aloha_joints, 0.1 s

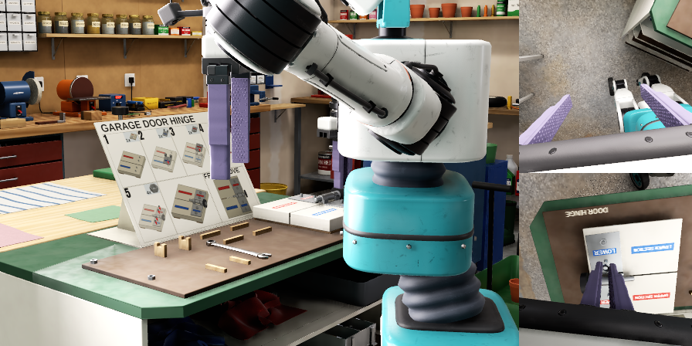R joints 98 121 -93 96 86 -94 -160, 174 -662 98, 0 -1 -100, 71 71 -1, 12. L joints 126 59 -87 130 127 -103 76, 280 220 283, 0 0 -100, 0 -100 0, 128. Torso joints 393. Base. Camera 85 1201 437, 16 -97 -17, -99 -16 0
[2.193, 1.028, -1.511, 2.263, 2.211, -1.802, 1.322, 1.00, 1.704, 2.108, -1.624, 1.682, 1.503, -1.634, -2.786, 0.09, 0.393, 0.000, 0.000, 0.000]

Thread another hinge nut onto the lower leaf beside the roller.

[2.194, 1.028, -1.511, 2.263, 2.211, -1.802, 1.322, 1.00, 1.700, 2.106, -1.670, 1.671, 1.506, -1.591, -2.791, 0.00, 0.393, 0.000, 0.000, 0.000]
